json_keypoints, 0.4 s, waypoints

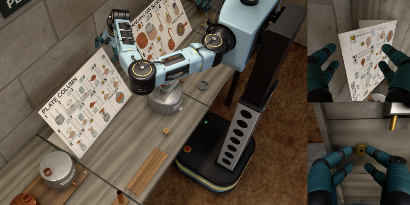R 438 -475 51, 0 0 -100, 2 100 0, 22, tips 19 -19 131, 19 19 131, -19 19 131, -19 -19 131. L 512 303 303, 34 6 -94, -94 2 -34, 79, tips 19 48 131, 19 -47 131, -19 -48 131, -19 48 131. Base. Camera -223 1038 1358, 32 -48 -82, -83 -56 0
{"right": {"points": [437.7, -475.2, 171.2, 438.0, -495.8, 51.2, 438.7, -454.3, 51.3], "thumb": [18.9, -18.8, 131.2], "index": [18.6, 18.9, 131.2], "middle": [-18.6, 18.9, 130.9], "ring": [-18.6, -19.0, 130.9]}, "left": {"points": [471.2, 296.3, 415.3, 465.6, 304.3, 285.8, 559.0, 302.6, 319.7], "thumb": [18.6, 48.1, 130.9], "index": [18.6, -47.5, 131.2], "middle": [-18.6, -48.0, 131.3], "ring": [-18.6, 47.6, 131.1]}, "base": [0.0, 0.0, 0.000]}

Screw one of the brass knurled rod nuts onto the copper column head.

{"right": {"points": [435.3, -469.0, 136.7, 434.5, -490.3, 16.8, 435.2, -448.5, 16.7], "thumb": [18.8, -18.9, 131.2], "index": [18.6, 19.4, 131.4], "middle": [-18.6, 18.9, 131.1], "ring": [-18.6, -18.9, 131.1]}, "left": {"points": [471.1, 296.4, 415.3, 465.4, 304.3, 285.8, 558.8, 302.6, 319.7], "thumb": [18.6, 47.7, 130.7], "index": [18.6, -47.8, 131.2], "middle": [-18.6, -48.4, 131.2], "ring": [-18.6, 47.8, 131.1]}, "base": [0.0, 0.1, 0.000]}
